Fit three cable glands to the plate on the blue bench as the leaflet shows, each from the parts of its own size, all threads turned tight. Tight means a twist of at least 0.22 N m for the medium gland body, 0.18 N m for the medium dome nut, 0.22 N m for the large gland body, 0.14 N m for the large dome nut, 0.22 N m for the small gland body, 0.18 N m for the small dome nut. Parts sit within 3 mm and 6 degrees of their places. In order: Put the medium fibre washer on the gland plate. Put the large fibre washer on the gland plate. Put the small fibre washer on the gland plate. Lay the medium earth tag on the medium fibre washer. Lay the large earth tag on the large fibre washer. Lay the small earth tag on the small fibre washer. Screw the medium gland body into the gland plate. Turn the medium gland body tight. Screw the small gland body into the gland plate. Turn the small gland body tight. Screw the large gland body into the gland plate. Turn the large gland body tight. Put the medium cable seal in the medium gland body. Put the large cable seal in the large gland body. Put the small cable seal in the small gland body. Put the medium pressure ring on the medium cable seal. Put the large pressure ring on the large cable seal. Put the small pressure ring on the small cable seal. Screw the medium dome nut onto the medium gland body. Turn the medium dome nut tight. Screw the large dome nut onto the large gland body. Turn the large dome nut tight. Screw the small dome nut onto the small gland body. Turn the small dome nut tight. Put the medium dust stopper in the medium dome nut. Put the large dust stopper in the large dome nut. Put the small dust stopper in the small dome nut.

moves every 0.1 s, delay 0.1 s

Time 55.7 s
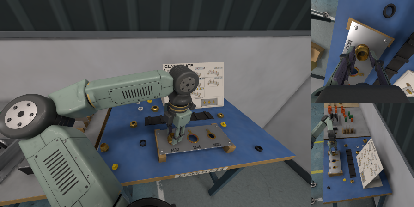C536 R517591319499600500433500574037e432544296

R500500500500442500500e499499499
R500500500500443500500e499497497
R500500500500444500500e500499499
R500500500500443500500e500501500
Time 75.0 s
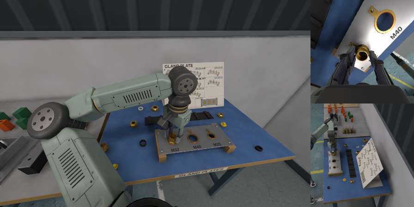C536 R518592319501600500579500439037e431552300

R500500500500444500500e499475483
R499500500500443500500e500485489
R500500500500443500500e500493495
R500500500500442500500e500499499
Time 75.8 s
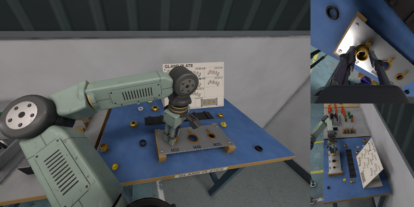C536 R518592319500600500556500583037e432545296

R500500500500442500500e500500500
R500500500500442500500e499500500
R500500500500443500500e500498499
R500500500500443500500e500497498
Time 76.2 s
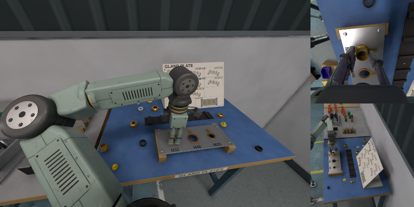C536 R518592319499600500477500597037e432544295

R500500500500442500500e500500500
R500500500500442500500e499505503
R500500500500443500500e499505503
R500500500500443500500e500499499
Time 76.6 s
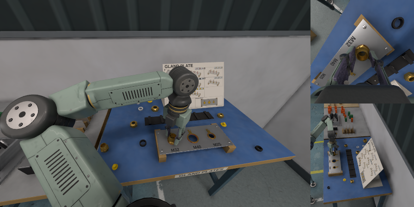C536 R518592319500600500413500549037e432545296

R500500500500442500500e500497497
R500500500500445500500e500501501
R500500500500466500500e500504503
R500500500500486500500
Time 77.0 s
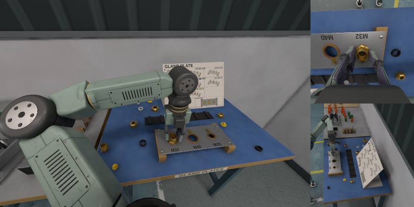C536 R518592319500600500402500481037e431545296

hold
hold
R500500500500506500486
R500500500500513500500
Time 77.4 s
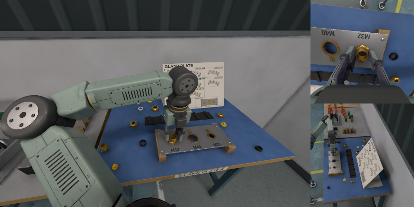C536 R517592319500600500402500481037e431546296

R500500500500522500500
R500500500500531500500
R500500500500541500500
R500500500500548500500e502514510
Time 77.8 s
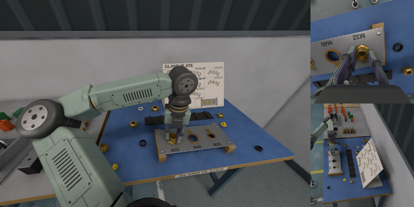C536 R517592319500600500403500523030e432553301

R500500500500552500490e500501501
R500500500500552500500e500501501
R500500500500552500500e500503502
R500500500500552500500e500498499
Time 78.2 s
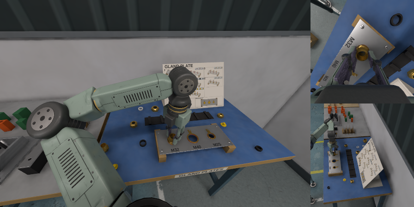C536 R517592319500600500444500583030e432554302

R500500500500552500500e499495496
R500500500500552500500e500501500
R500500500500552500500e500501500
R500500500500553500500e500498499
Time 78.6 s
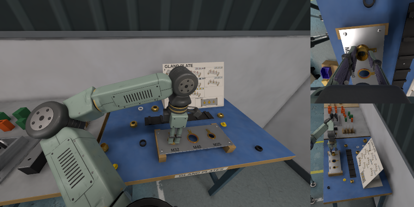C536 R517592319500600500515500599030e432554302

R500500500500553500500e500502501
R500500500500548500500e498500499
R500500500500532500500e499496497
hold
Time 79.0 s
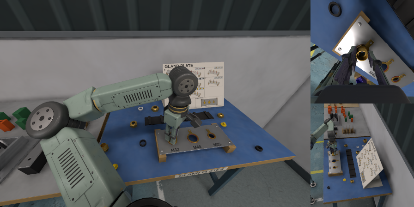C536 R518592319500600500571500570030e432553301

hold
hold
R500500500500500500515
hold
hold
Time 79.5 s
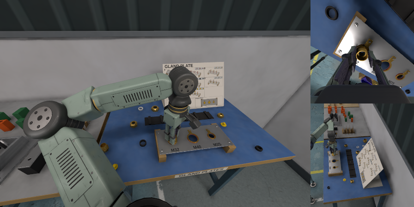C536 R518592319500600500572500569032e432553301

hold
hold
hold
R500500500500497500500
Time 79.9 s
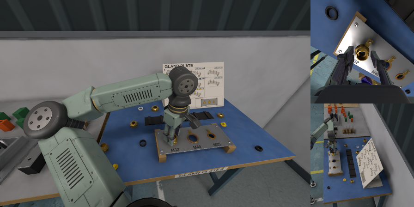C536 R518592319500600500572500569045e432553301

R500501500500492500500
R500504500500491500500
R500508500500494500500
R500508500
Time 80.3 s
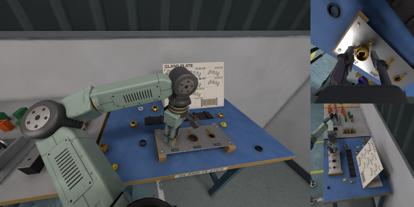C536 R518593319500600500565500576045e431552300

R500504500
hold
hold
R500500500500501500485
hold
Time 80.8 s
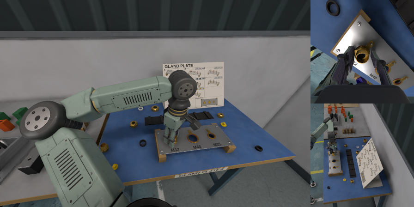C536 R518595319500600500565500576045e431552300

R500500500500500500500
hold
hold
hold
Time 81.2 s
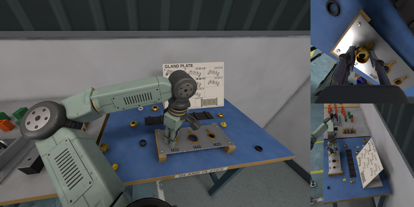C536 R517595319500600500565500576038e431552300

R500500500500508500500
R500500500500523500500
R500500500500530500500e500504502
R500500500500525500500e499496497
